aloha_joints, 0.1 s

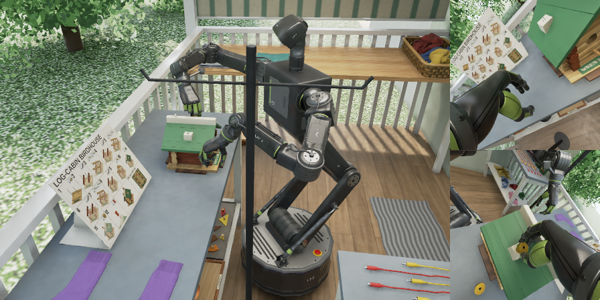R joints 107 56 -100 100 130 -69 -55, 431 -176 197, -1 1 -100, -7 100 1, 15, tips 8 32 123, 25 62 125, 5 63 125, -10 42 56, -22 42 51. L joints 69 50 -64 121 61 -75 33, 463 132 131, 2 3 -100, -84 54 -1, 37, tips 15 -21 124, 24 -73 125, 7 -73 125, -10 -40 66, -21 -39 60. Torso joints 386. Base. Camera 882 1273 942, -32 -79 -53, -92 40 -3
[1.200, 0.867, -1.114, 2.106, 1.061, -1.302, 0.580, 0.39, 0.015, -0.021, 0.124, 0.024, -0.073, 0.125, 0.007, -0.073, 0.125, -0.010, -0.040, 0.066, -0.021, -0.039, 0.060, 1.863, 0.970, -1.743, 1.748, 2.274, -1.204, -0.963, 0.16, 0.008, 0.032, 0.123, 0.025, 0.062, 0.125, 0.005, 0.063, 0.125, -0.010, 0.042, 0.056, -0.022, 0.042, 0.051, 0.386, 0.000, 0.000, 0.000]

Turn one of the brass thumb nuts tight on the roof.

[1.200, 0.869, -1.114, 2.109, 1.061, -1.303, 0.582, 0.39, 0.015, -0.021, 0.124, 0.024, -0.073, 0.125, 0.007, -0.073, 0.125, -0.010, -0.040, 0.065, -0.021, -0.039, 0.060, 1.864, 0.973, -1.742, 1.753, 2.272, -1.198, -0.959, 0.01, 0.025, 0.063, 0.110, 0.021, 0.048, 0.120, 0.006, 0.049, 0.119, -0.010, 0.042, 0.056, -0.021, 0.042, 0.051, 0.386, 0.000, 0.000, 0.000]
